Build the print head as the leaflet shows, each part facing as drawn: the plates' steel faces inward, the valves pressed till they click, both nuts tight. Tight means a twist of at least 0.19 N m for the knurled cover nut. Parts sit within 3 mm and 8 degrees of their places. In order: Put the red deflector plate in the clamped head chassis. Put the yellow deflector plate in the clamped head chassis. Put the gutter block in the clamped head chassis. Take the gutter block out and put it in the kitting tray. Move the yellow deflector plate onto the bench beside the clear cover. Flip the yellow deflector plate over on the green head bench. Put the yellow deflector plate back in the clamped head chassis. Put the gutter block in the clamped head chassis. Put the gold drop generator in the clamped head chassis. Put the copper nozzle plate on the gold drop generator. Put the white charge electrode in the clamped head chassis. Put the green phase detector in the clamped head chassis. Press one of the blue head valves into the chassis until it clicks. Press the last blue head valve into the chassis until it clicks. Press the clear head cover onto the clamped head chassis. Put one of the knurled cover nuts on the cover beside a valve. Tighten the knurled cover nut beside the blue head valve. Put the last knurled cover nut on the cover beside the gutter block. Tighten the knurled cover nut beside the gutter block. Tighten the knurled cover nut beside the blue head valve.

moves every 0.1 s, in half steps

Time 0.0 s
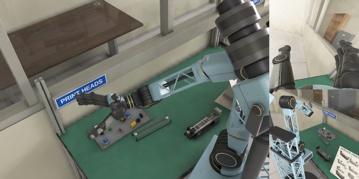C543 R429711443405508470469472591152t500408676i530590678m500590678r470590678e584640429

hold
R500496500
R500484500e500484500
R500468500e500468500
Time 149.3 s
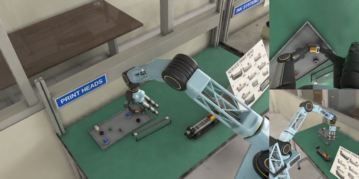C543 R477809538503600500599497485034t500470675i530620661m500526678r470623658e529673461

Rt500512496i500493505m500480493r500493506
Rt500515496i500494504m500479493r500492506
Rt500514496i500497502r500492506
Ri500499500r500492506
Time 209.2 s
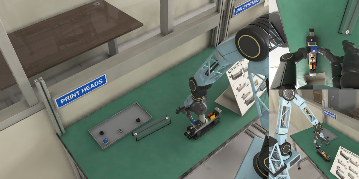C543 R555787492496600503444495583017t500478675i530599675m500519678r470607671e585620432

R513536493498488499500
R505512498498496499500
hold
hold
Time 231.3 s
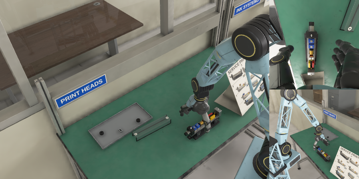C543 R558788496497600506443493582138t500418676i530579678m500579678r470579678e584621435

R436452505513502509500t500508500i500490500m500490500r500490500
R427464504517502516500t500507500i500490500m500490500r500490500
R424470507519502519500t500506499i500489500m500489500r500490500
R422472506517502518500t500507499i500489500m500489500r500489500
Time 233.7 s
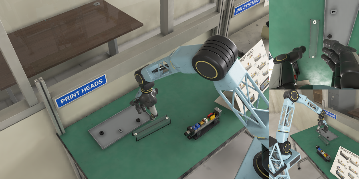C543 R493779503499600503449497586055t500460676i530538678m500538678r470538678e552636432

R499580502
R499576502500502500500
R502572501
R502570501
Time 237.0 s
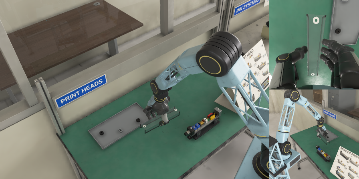C543 R509789502490599510448486584042t500467675i530532678m500532678r470532678e556634434

R623466495517496516500
R622474493511496508500
R621478494507496499500
R619482498498496492500
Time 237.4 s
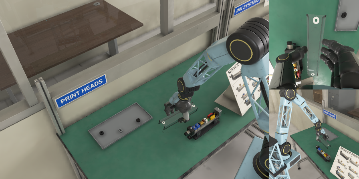C543 R535783501484597518446477581042t500467675i530532678m500532678r470532678e579622432

R620484496491496486500
R623488500484498483500
R620492501479496480500
R599502501480496482500
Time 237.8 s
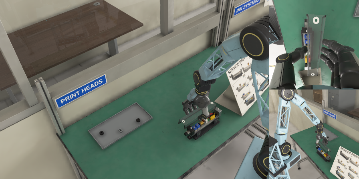C543 R561781501495600506442492581042t500467675i530532678m500532678r470532678e589619432

R574510501488498489500
R541512499494498494500
hold
R502500501
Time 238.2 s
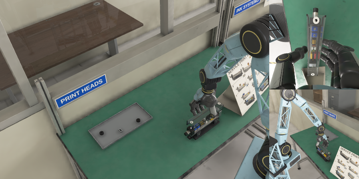C543 R568783500497600502441497580042t500467675i530532678m500532678r470532678e590619435

hold
R500498500501500498500
hold
hold
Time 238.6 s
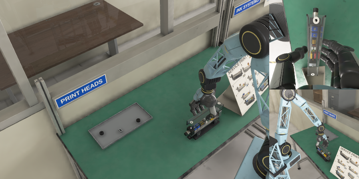C543 R568783500498600502441497580042t500467675i530532678m500532678r470532678e589619434

hold
R499504502
R499506502500502500500
R499512502
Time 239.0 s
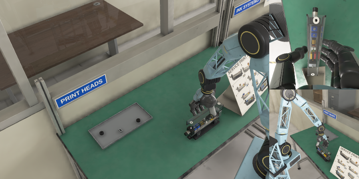C543 R568784501498600502441497581042t500467675i530532678m500532678r470532678e589620435

R500518500
R501524498
R500526500
R500526500
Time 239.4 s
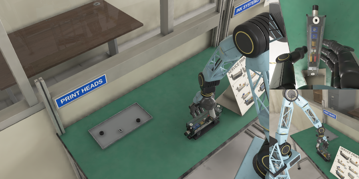C543 R568789501498600502441497581042t500467675i530532678m500532678r470532678e586622439

R500524500
R498518499
R500512500501500503500
R500510500
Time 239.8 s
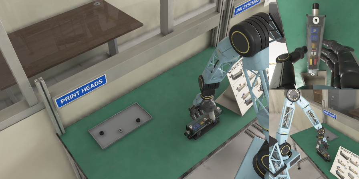C543 R568793501497600502441497581042t500467675i530532678m500532678r470532678e584623442

R499510502
R498508499
R500508500
R501510503
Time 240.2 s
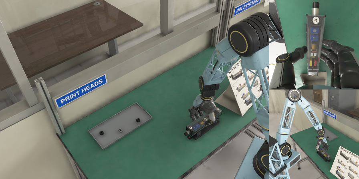C543 R568795501497600502441497581042t500467675i530532678m500532678r470532678e583624444

R499510502
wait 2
R500504500500500500500t500514496i500493498m500492498r500493498
Rt500505499i500498500m500497500r500498500
Rt500499500i500501500m500501500r500501500
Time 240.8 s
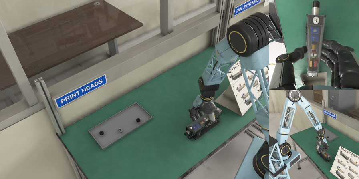C543 R568795501498600503441497581044t500466675i530532678m500532678r470533678e583625445

R500502500
Rt500499500i500501500m500501500r500501500
Ri500501500m500501500r500501500
Rt500497500i500503500m500503500r500503500
Rt500495500i500505500m500505500r500505500
Rt500494500
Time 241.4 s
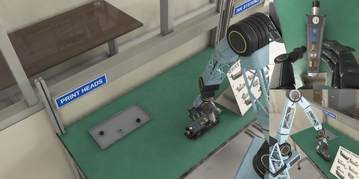C543 R568796501498600503441497581052t500462675i530537678m500537678r470537678e583625445

Rt500496500
Rt500498500
hold
R500498500
hold
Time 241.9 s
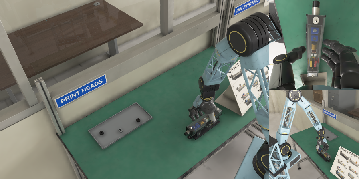C543 R568795501498600503441497581056t500459675i530538678m500538678r470538678e583625445

R500498500
R500498500
hold
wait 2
Rt500497502i500505501m500503501r500505501
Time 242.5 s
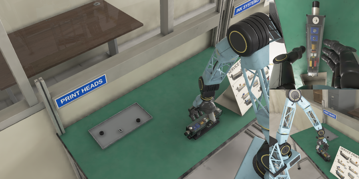C543 R568795501498600503441496581056t500459675i530538678m500538678r470538678e583624445

Rt500486505i500520502m500515504r500523503
Rt500467505i500552498m500532504r500549500
Rt500455499i500571485m500544499r500565488
Rt500461496i500562477m500536496r500553483
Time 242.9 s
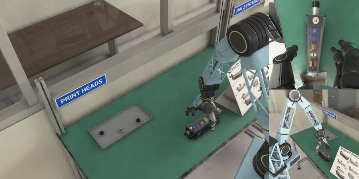C543 R568795501498600503441497581114t500431681i530588678m500569683r470585679e583624445

Rt500476495i500529485m500522495r500532484
Rt500490497i500514489r500516489
Ri500507494m500503499r500512490
Rt500498499i500506496
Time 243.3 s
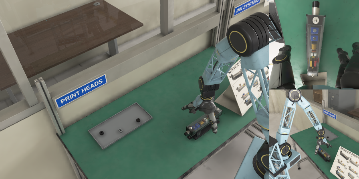C543 R568795501498600503441496581152t500409677i530622658m500590678r470621660e583624445

R498488499t500502499i500504498m500496500
R497468501t500506499m500492500
R478464499t500509500m500490500
R444476499502498501500t500510500m500490500e478498473
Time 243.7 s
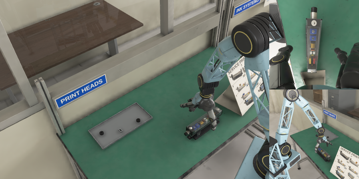C543 R565789500497600503441496581142t500416676i530624658m500581678r470624657e585622440

R416490500504498502500t500510500m500490500e463506480
R407498500507498504500t500508500m500490500
R411500500508498506500t500507500m500489500
R411500500509498509500t500506500m500489500
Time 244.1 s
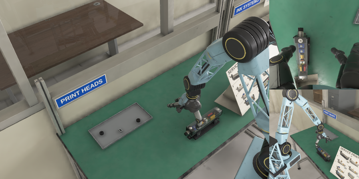C543 R546789501494600507440491579119t500426677i530624658m500568678r470624657e577624437

R410500499509498509500t500506499m500489500
R409500501510498510500t500501500m500489500
R404500505511498513500t500504502m500489500
R402502505510498515500t500508503m500489500
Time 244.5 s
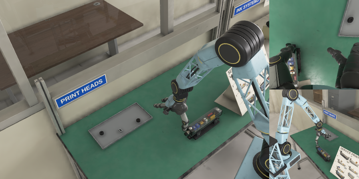C543 R526789501488598513439482578111t500420675i530624658m500554678r470624657e571626435

R410504502507498513500m500488497
R411502500506498510500m500488491
R410504502m500489486
R410502499502500505500m500490485
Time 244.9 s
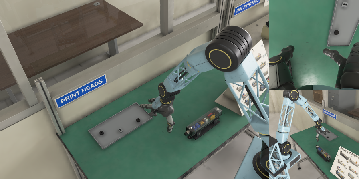C543 R509790501483597516440477576096t500421676i530624658m500540670r470624657e563630435

R411502500500498504500m500491490
R411504500500498504500t500503501m500497499
R410504502500498504500t500517501i500499500m500497500r500499501
R409504501t500513500i500501499m500498499r500501500
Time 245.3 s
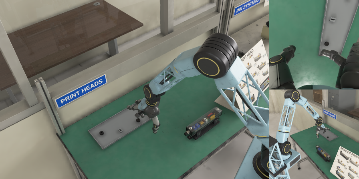C543 R487790501480597515439476576080t500428677i530622660m500532662r470624657e554635434

R410504502499498502500t500513499m500498498e448534491
R411506500498498499500t500509499m500497499
R410506502497498496500t500510500m500497500r500499501
R409506501494498494500t500511500
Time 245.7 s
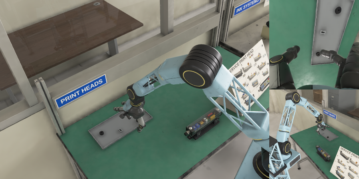C543 R468792501482598513438479576065t500441676i530623659m500529660r470625657e541644432

R409506501493498492500t500512500
R410508502493498492500t500508500
R410508504494498490500t500503500
R410510504494498490500t500498500
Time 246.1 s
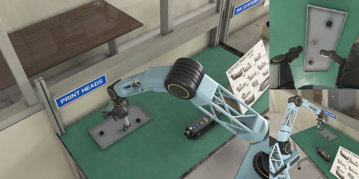C543 R449793502490599507436488576055t500450676i530623659m500528660r470625657e529657433

R409512501494498490500t500496500
R409514501496498491500t500494500
R410518502497498494500t500490501i500501499m500493497r500499501
R413524501497498496500t500499501i500497502m500486494r500495504
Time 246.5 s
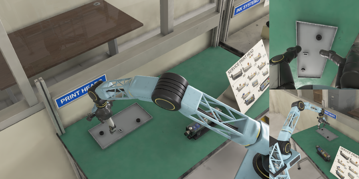C543 R430797502497600503434496575058t500443676i530622659m500524659r470624657e517675437

R434530501498498499500t500509500i500493506m500482491r500491507
R463536501t500486500i500504496m500506503r500502498
R487530502t500487499
R499514502t500490499i500508493r500506495
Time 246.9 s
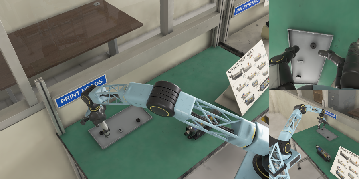C543 R422803502498600503433496575066t500435676i530620661m500524660r470624658e511688440

Rt500500499
R502498501500500500500t500501500m500502500
hold
Rt500503500
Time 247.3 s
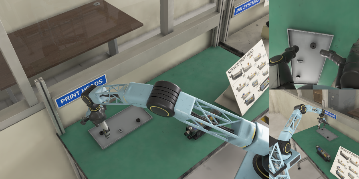C543 R422803502498600503433496575069t500436676i530623659m500528660r470625657e511688440

Rt500507500
Rt500508500
Rt500507500
Rt500505500
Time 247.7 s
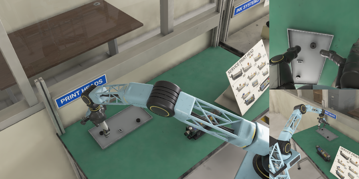C543 R423803502498600503433496575060t500444676i530623659m500528660r470625657e511688440

Rt500504500
Rt500502500
Rt500500499
Rt500498500
Rt500497500
hold
Rt500493501i500501499m500494498r500498502
Rt500501501i500497502m500487494r500494505
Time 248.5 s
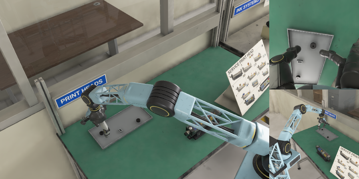C543 R423803502498600503433496575060t500442676i530622659m500525659r470624658e511688440

Rt500511500i500493505m500481491r500493506
Rt500490499i500504496m500505502r500502498
Rt500490499
Rt500492500
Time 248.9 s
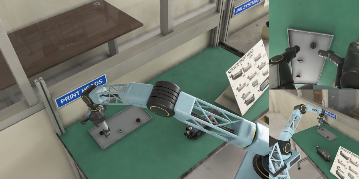C543 R423803502498600503433496575063t500438676i530619662m500524659r470623658e511688440

Rt500500499i500507494m500506502
Rt500500499
Rt500499500
Rt500501500
Rt500505500
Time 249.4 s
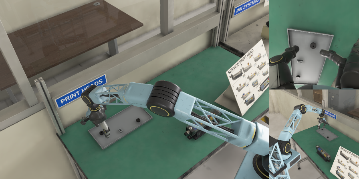C543 R423803502498600503433496575067t500437676i530624658m500527660r470624657e511688440

Rt500506500
Rt500506500
Rt500505500
hold
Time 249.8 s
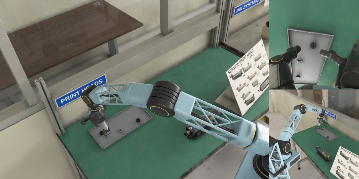C543 R423803502498600503433496575060t500444676i530624658m500527660r470624657e511688440

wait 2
Rt500499500
hold
Rt500498500
Rt500491501m500496499r500499501
Rt500499501i500497503m500488495r500494505
Rt500509501i500493506m500482492r500493506
Rt500514500i500490508m500485493r500492506
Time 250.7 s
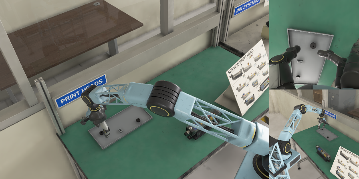C543 R423803502498600503433496575051t500443677i530621660m500517656r470620661e511688440

Rt500489499i500503497m500511504r500505496
Rt500487499m500516507
Rt500491499
hold
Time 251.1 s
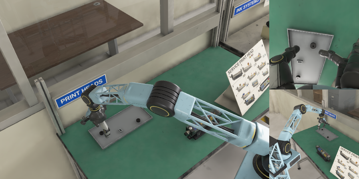C543 R423803502498600503433496575064t500438676i530623658m500526660r470625657e511688440

Rt500499500
Rt500498500
Rt500501500
Rt500504500
Rt500506500
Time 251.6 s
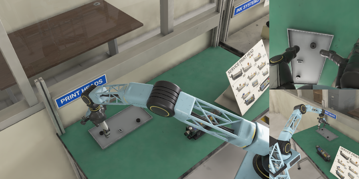C543 R423803502498600503433496575065t500439676i530624657m500527660r470625657e511688440

Rt500506500
Rt500505500
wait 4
Rt500499500
Rt500498500
Rt500488500m500498499
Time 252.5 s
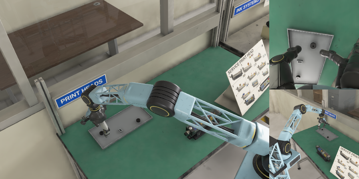C543 R423803502498600503433496575060t500444676i530624657m500527660r470625657e511688440

Rt500497501i500496504m500491496r500497503
Rt500507501i500493506m500484493r500493506
Rt500515500i500493506m500483492r500491508
Rt500514499i500492506m500489495r500492506
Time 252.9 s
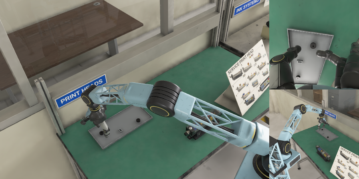C543 R423803502498600503433496575044t500446677i530619662m500513654r470619662e511688440

Rt500486499i500506495m500514506r500506495
Rt500485499
Rt500490499
Rt500497499
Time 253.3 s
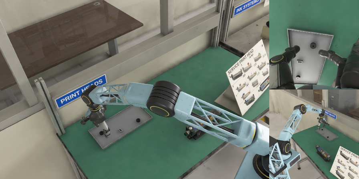C543 R423803502498600503433496575063t500439676i530624658m500525659r470623658e511688440

Rt500497500i500501499
hold
Rt500499500
Rt500504500
Rt500506500
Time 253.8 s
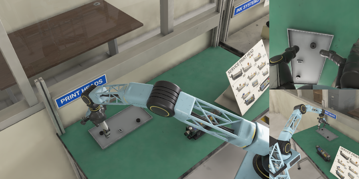C543 R423803502498600503433496575066t500438676i530623658m500527660r470624658e511688440

Rt500506500
R501500498500494500500t500506500
R501504498500484500500
R501506498500474500500t500503500
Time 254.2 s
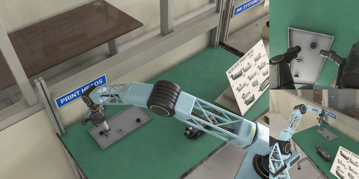C543 R423804502497600503430496571061t500443676i530623659m500527660r470624658e512687440

R501508498500470500500e501500503
R502516496500476500500
R501538498t500499500
R502548501t500498500
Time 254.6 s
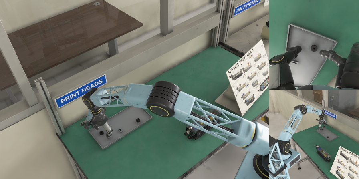C543 R423808501497600502419496559059t500445676i530623659m500527660r470624658e511689441

R501540503t500488501m500498500r500501499
R500534500t500493501i500498502m500495498r500497502
R502538501501500503500t500496501i500493506m500493497r500492506
R503538499i500490508r500491507
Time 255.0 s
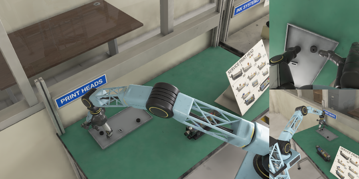C543 R423810502499600500419500559056t500443675i530619662m500522658r470615665e510693443

Ri500490507r500494505
Ri500493505m500498500r500497502
Ri500493505r500499501
Ri500492505
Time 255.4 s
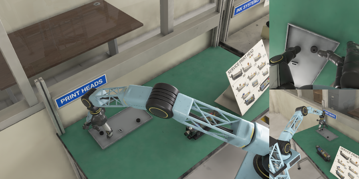C543 R423811501500600499419501559053t500443674i530609670m500520657r470609669e510694444

Ri500494503r500497502
Ri500498501r500498501
Ri500497502
Ri500495503r500498501
Ri500496502r500496502
